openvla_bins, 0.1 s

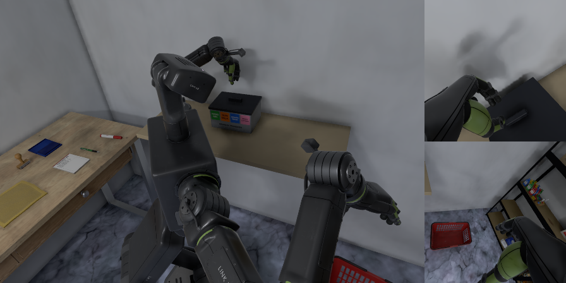R 322 170 606, 11 79 61, 97 -23 12, 96, tips 15 -12 123, 21 106 124, 4 106 125, -13 107 122, -28 104 102. L 103 -291 1293, 13 79 60, -43 59 -68, 24, tips 14 -27 124, 23 -66 125, 7 -66 125, -10 -40 66, -22 -39 59. Base. Camera 797, -10 -79 -60

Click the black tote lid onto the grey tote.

done
